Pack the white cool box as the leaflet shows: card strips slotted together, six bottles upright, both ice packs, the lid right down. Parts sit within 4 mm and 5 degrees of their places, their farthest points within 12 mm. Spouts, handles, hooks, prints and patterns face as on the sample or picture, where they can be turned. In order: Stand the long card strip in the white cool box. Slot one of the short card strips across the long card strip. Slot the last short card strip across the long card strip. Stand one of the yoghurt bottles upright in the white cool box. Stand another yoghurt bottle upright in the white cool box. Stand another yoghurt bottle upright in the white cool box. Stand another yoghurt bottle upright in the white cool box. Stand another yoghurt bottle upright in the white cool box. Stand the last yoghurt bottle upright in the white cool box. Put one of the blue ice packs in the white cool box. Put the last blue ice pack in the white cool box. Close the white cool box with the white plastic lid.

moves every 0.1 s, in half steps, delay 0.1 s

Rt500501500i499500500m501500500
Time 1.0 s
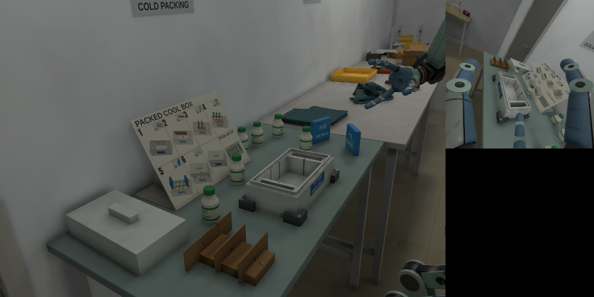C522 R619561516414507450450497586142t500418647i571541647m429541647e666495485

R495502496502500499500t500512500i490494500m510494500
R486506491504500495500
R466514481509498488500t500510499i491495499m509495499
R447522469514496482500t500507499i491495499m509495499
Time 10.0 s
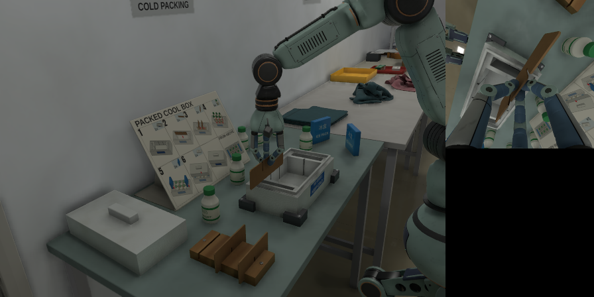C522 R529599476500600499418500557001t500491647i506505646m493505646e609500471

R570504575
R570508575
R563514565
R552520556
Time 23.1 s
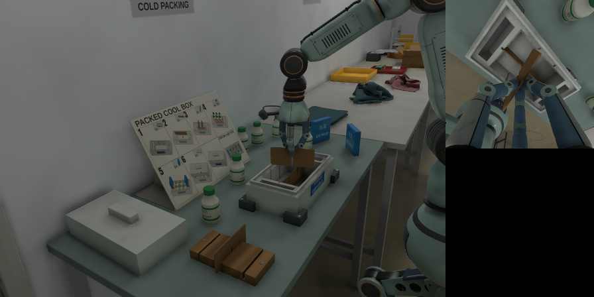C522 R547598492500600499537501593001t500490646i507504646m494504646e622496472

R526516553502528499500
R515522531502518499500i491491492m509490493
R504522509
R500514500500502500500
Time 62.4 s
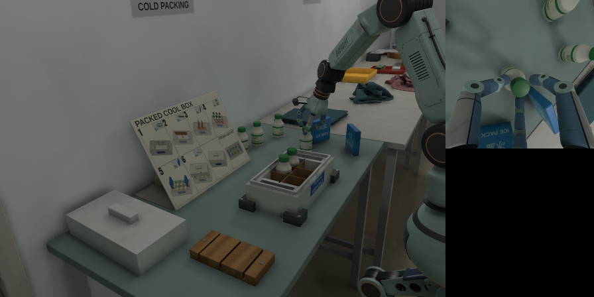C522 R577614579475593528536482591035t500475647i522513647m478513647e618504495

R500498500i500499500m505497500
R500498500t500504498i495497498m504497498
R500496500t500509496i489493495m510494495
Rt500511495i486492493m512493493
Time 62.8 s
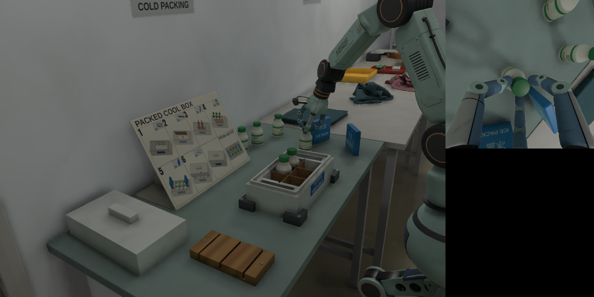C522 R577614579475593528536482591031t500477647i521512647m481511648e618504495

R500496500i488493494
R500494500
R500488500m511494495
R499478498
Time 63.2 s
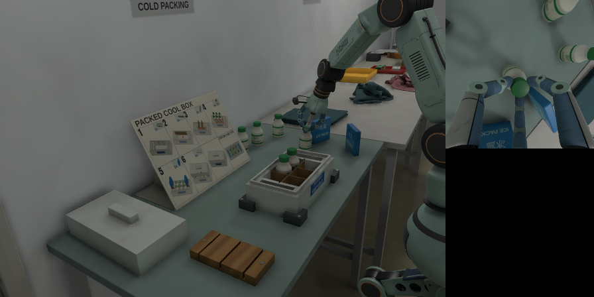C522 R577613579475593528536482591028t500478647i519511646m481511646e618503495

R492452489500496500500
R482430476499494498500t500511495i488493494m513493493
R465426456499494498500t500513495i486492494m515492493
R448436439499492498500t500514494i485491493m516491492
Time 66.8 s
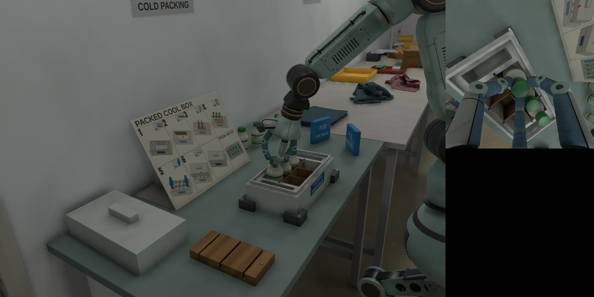C522 R533607488474595516510486599027t500478647i519511646m481511646e620496471

hold
R502502499
hold
hold
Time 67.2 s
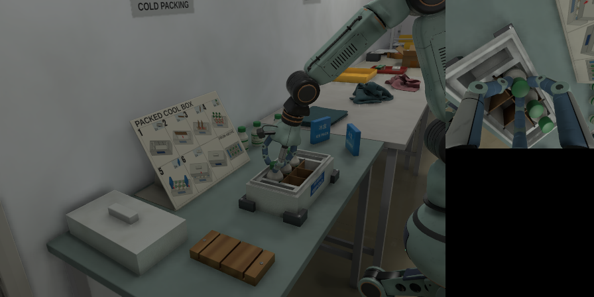C522 R533610488474595516510486598027t500479647i519511646m481511646e618497471

Rt500510495i489493495m512492494
R500500500t500504499i496497499m504497499
Rt500499500i501500500m499501500
R500496500t500497500i502501500m497502500
R500488500t500495500i504502500m496502500
R501476504t500493500i506503500m494503500
R499460523500498500500t500495500i504502500m496502500
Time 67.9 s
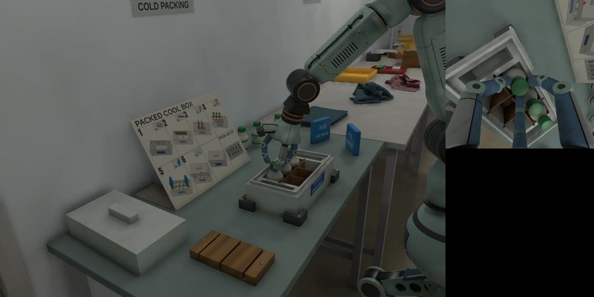C522 R533608488474595516510486599036t500474647i522513646m478513647e619496471

R500452547500496500500
R502466576501494502500
R501482599501492502500
R499492610503492500500
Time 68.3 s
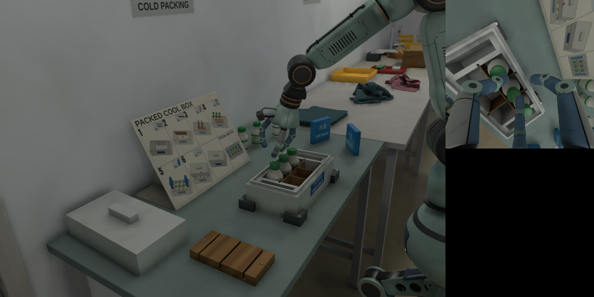C522 R533600504472595515506486599043t500470647i525515646m475515647e622496472

R499498613504492502500
R498502611502492503500
R493502612501492502500
R487500610503494500500
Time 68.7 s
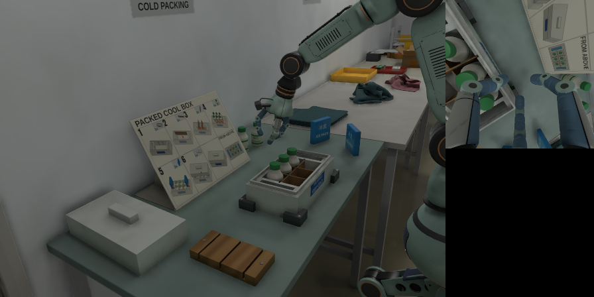C522 R532600525470594514501486599043t500470647i525515646m475515647e618498476

R482500610504494502500
R478502608504492502500
R474502606504492502500
R467500604502494503500
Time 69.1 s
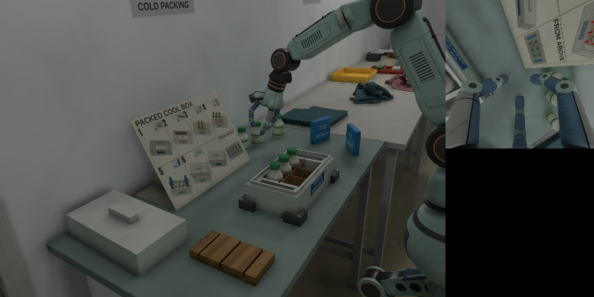C522 R528600549468594513495484599043t500470647i525515646m475515647e609504487

R462500603502494503500
R459502605504492502500
R459506603504492502500
R461512596502492503500
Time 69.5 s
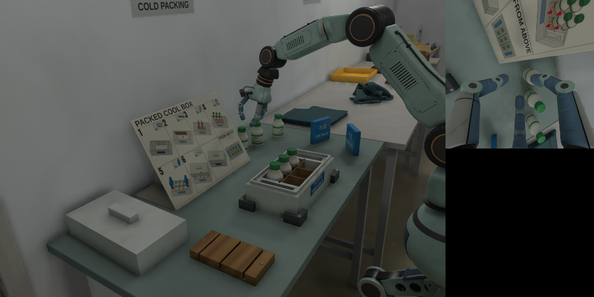C522 R519600572467593513489483598043t500470647i525515646m475515647e600515501

R466516582502494503500
R478520554502496503500
R489522528
R496512511
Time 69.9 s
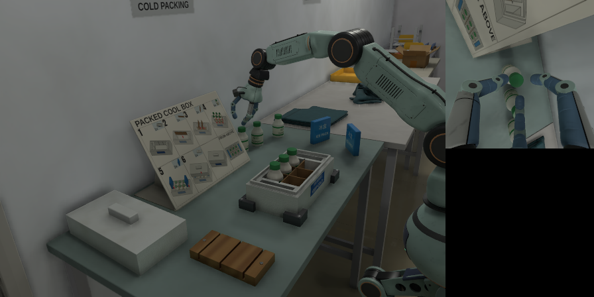C522 R513604587465593512485482597043t500470647i525515646m475515647e592531514

hold
hold
hold
R500510497t500503499i497498499m503498499
R500520497500498500500t500507498i492495497m508495497
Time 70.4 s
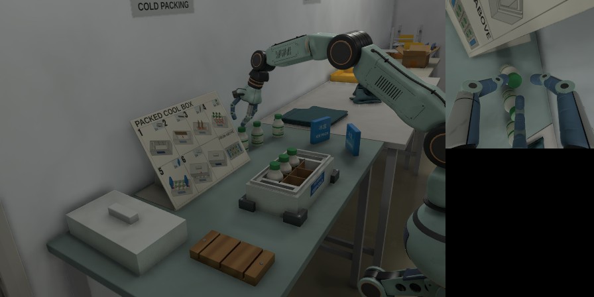C522 R513605588464593512486482597043t500470647i525515646m475515647e592533515

R502530499t500503499i497498499m503498499
R500538500t500506498i493496497m507496497
R500536500t500497501i504502502m496502502
R500524500
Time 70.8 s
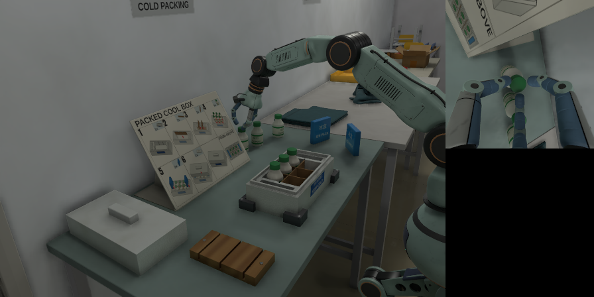C522 R513611587464593512485482597031t500475645i520511644m480512644e591534515

R500512500m494503503
R500504500
Rm499500500
hold
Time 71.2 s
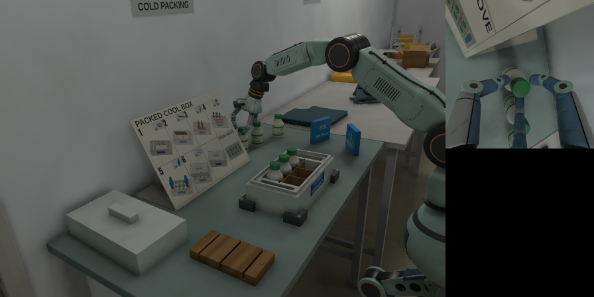C522 R513615587464593512485482597040t500472646i524514647m476514647e591535516

Rt500504500i496498500m505497499
Rm505498500
R500498500t500504500i496498500m505498500
Rt500504500i499500500m504498500
R500496500t500504501m501500500
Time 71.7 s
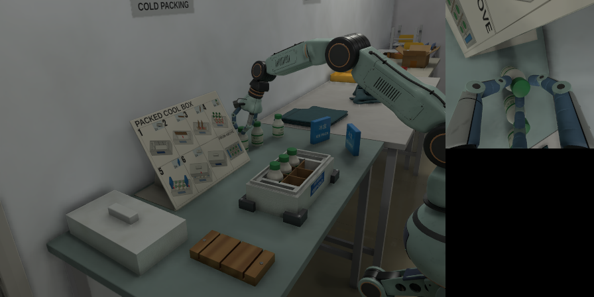C522 R513614587464593512485482597032t500476646i522512647m479512647e591534516

Rt500499500i498499499m502499499
R500496500t500504498i491495497m508495497
Rt500509495i485491493m514492493
R500494500t500513494i483490492m518490491
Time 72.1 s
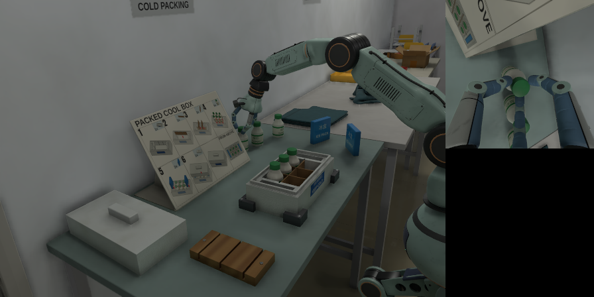C522 R513614587464593512485482597030t500477647i521512647m480511647e591534516

R502488499m517491491
R506478495i485492493
R525464477500504500500
R545452457499506498500
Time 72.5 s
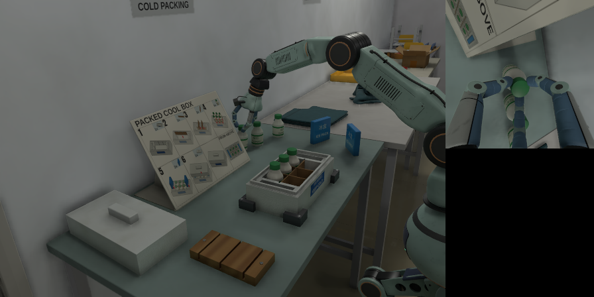C522 R513612587464593512485482597027t500478646i519510646m481510646e592533515

R562448439500506497500
R572456432499504498500
R575460427499506498500
R577462426498506497500
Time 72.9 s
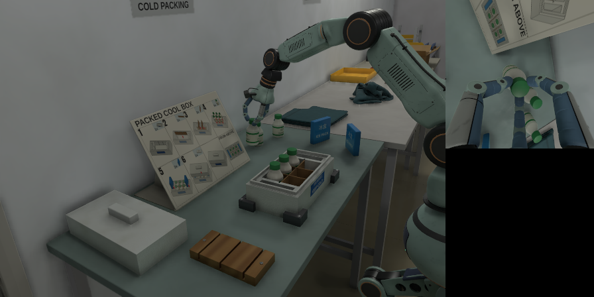C522 R526602575465593514489482598027t500478646i519511646m481510646e601516503

R576464424498506497500
R574466425
R571464420498506497500
R563462416498506497500
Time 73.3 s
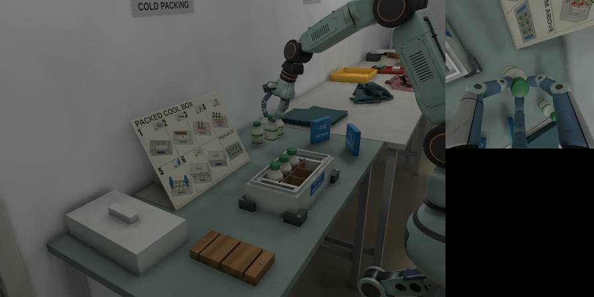C522 R542594560466593515493482598027t500478646i519511646m481510646e615502488

R549462409498506497500
R539462404499506498500
R525460402499506498500
R511460397496504498500
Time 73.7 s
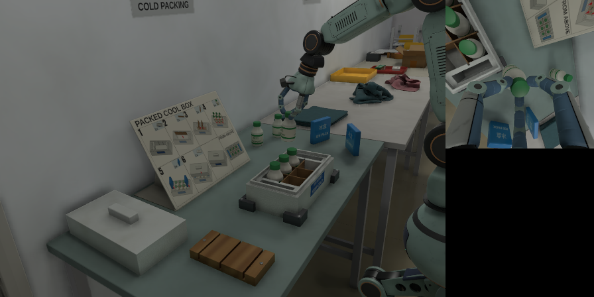C522 R554586540468593516498482598027t500478646i519511646m481510646e629494470

R497462398496504498500
R487464398499504498500
R480464395499504498500
R474466395497504500500
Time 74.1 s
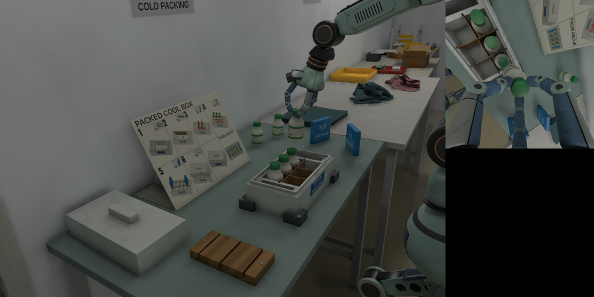C522 R554577515470594517502483598027t500478646i519511646m481510646e646492460

R474474397497506500500
R471486397497506500500
R473512400497506500500
R475538406496506498500
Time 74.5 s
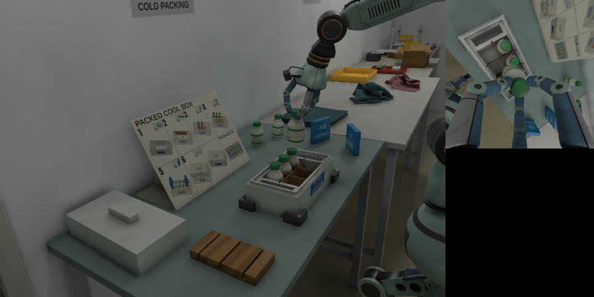C522 R550572495471594518506483598027t500478646i519511646m481510646e650492464

R483562433496506498500
R489572461497504500500
R494562482
R498538494
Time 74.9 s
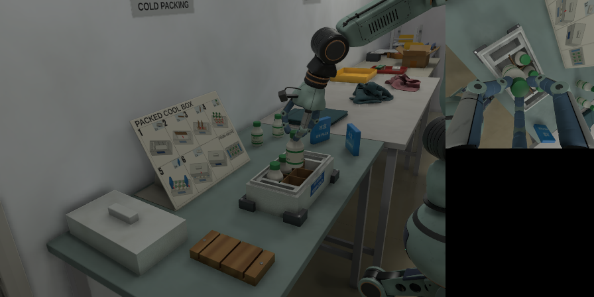C522 R546585480474595518510484598027t500478646i519511646m481510646e644492469

R502518499i486492493
hold
hold
hold
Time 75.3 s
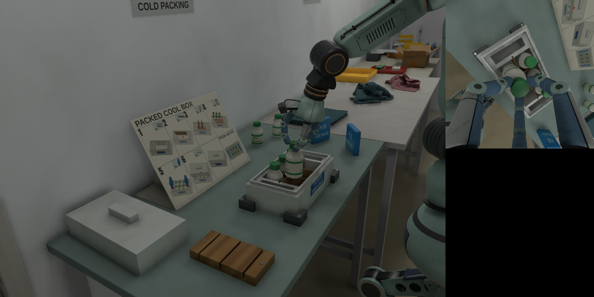C522 R546590479473595517510485598027t500478646i519510646m481510646e642493469

R498508501499502498500
R498520501
R498528501
R500532500499500498500
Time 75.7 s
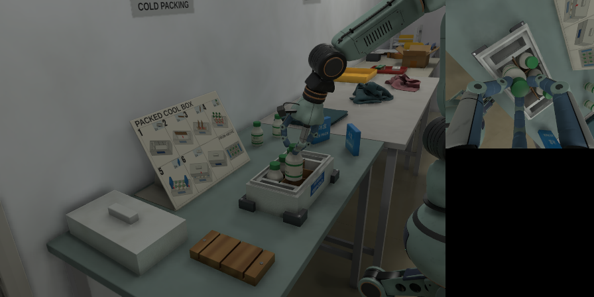C522 R546593479474595517511485598027t500478646i519510646m481510646e640493469

R502542499
R500550500
R500552500
R500544500
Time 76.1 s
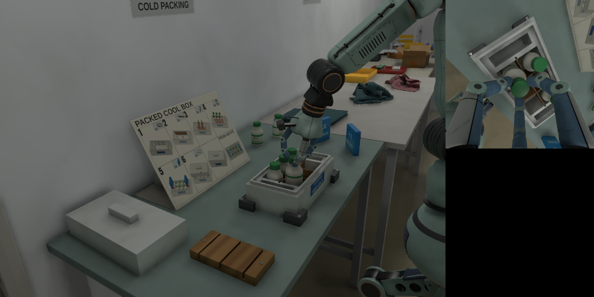C522 R546603480475595517511486598027t500478646i519510646m481510646e634493469

R502534499
R500522500
R500512500
hold
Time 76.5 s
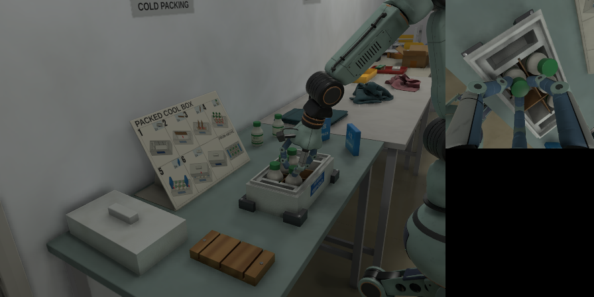C522 R546610480475595517511486598027t500478646i519510646m481510646e629494469

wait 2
Rt500506497i493496497m508495496
R501500502t500499500i499500500m501500500
Rt500498500i502501500m498501500
R500496500t500496500i503502500m497502500
R500488500t500494500i505503500m494504500
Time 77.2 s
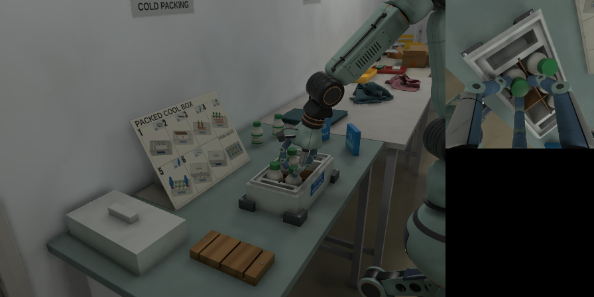C522 R546610480475595517511486598032t500476646i521511646m480511647e629494469

R500478503i505503500
R497462520501502502500i503503500
R495454544501504502500
R492464573501506502500
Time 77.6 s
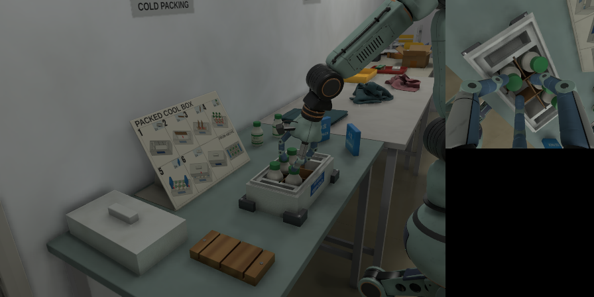C522 R545604483474595517512485598043t500470646i526514646m474515647e632493469

R489480596503506500500
R486492605503506500500
R485496608503506500500
R487498607503508500500
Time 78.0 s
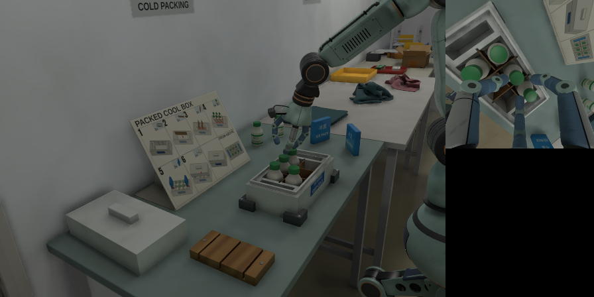C522 R543599503475595519516485598044t500470646i526515646m474515647e631494469

R488500608501508502500
R487502610502506503500
R487502610504506502500
R487500607503506500500
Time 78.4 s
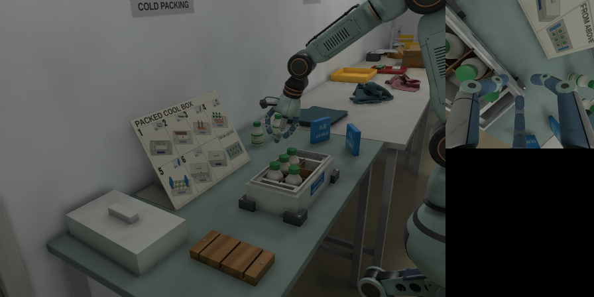C522 R540600527474595520521485597044t500470646i526515646m474515647e622496474

R487500607503506500500
R487502607504506502500
R486502605504506502500
R485500608504506502500
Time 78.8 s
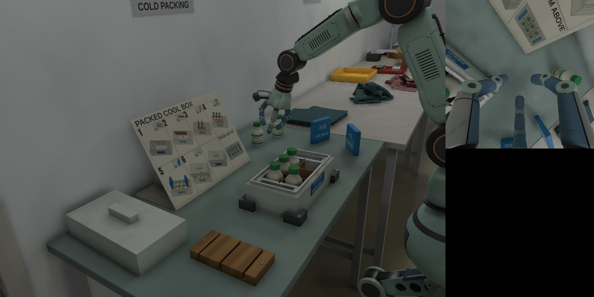C522 R536600551475594523525484595044t500470646i526515646m474515647e613501483

R487500607503506500500
R487502607503508500500
R487502607504508502500
R487504607502506503500
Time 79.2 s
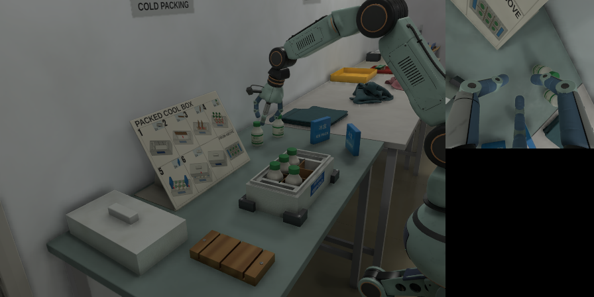C522 R533600577476594525530483594044t500470646i526515646m474515647e603512499

R487506607502506503500
R487512600504506502500
R489516586504506502500
R493520555
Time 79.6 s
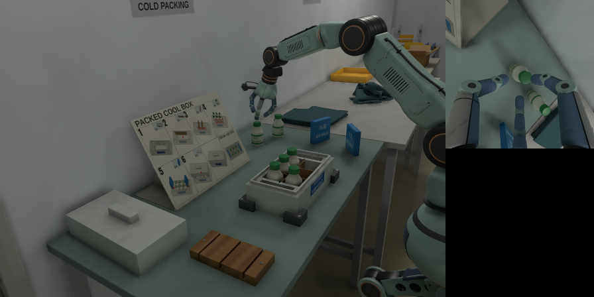C522 R530602598475593527535482592044t500470646i526515646m474515647e598526513

R497520527501502502500
R499512508
hold
hold
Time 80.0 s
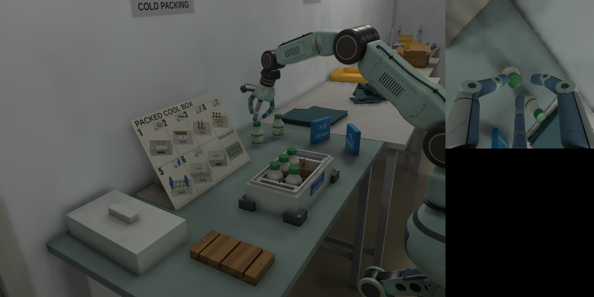C522 R530605602475593528536482592044t500470646i526515646m474515647e597529516

R499500498
R499502498
R500508500t500503500i496497499m505497499
R500518500502502499500t500502500i498499500m502499500
R499530498t500504499i495497498m506496498
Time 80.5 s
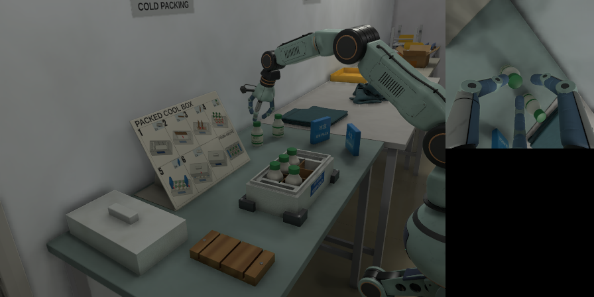C522 R530606602475593528536482592040t500472646i524514646m476514646e596529516

R499538498t500499500i501500500m500500501
R500534500t500500501i501501501m499501501
R500524500t500499501
R500512500
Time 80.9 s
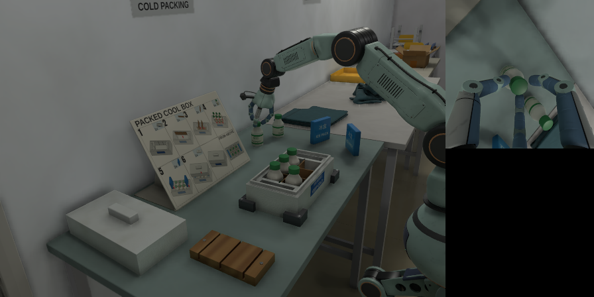C522 R530614602476593529536481591038t500472646i524514646m477513647e595531517

hold
Rm499500500
hold
R500498500t500505500i496497500m505497500
hold
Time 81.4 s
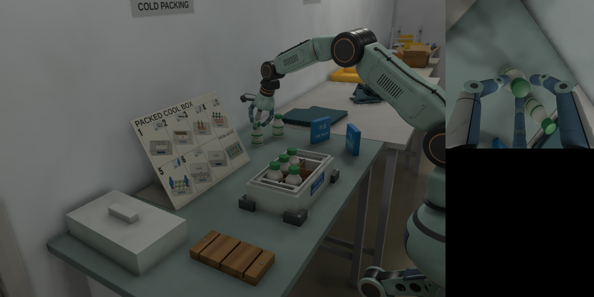C522 R530615602476593529536481591039t500472647i524514647m476514647e595531517

R500498500t500505500i496497500m505497500
R500498500t500505500i495497500m501499499
R500496500t500501500i499499500m502499499
Rt500505498i493496497m509495496
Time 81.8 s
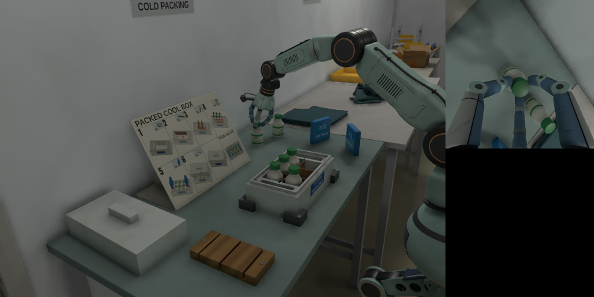C522 R530614602476593529536481591031t500478647i521512648m479512647e595531517

R500496500t500509496i488493494m514492494
Ri488493494m514492494
R500494500t500509496m513493494
R500488500m513493494
